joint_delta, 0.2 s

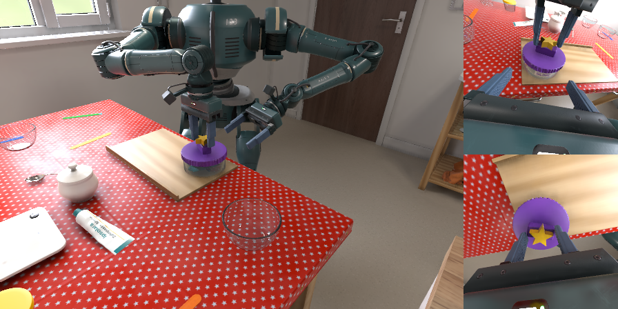R joints 82 10 -80 81 -99 97 109, 480 7 849, 0 0 -100, -64 -77 0, 55. L joints 70 68 -100 129 18 -13 -129, 417 104 830, 52 -74 -43, -82 -58 0, 110. Torso joints 287. Base. Camera 1167 128 1196, -87 -5 -50, -6 100 0

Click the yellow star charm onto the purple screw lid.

R501501501501501500500504
